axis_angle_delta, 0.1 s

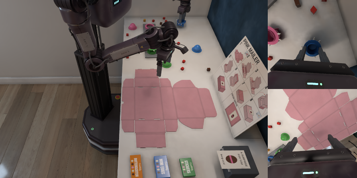R 376 3 984, 0 0 -100, 0 -100 0, 110. L 234 683 861, 0 0 -100, 12 99 0, 44. Base. Camera 630 -743 1698, -33 57 -75, 87 49 -1

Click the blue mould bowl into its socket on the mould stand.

right position: 0.0 -0.1 0.0; rotation: 0.72 -0.69 0.00 0.1
left position: -1.2 -2.5 3.3; rotation: -0.01 0.01 -1.00 6.2; gripper: 4.0
base: 0.0 0.0 0.0
